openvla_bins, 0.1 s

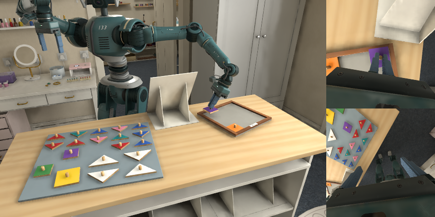R -511 -275 1057, 4 89 45, -86 -20 47, 110. L 255 -17 1220, -42 85 32, -20 -44 88, 10. Base. Camera 613, -4 -89 -45

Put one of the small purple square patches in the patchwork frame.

128 128 128 128 128 128 255 128 128 129 128 128 128 0 128 128 128
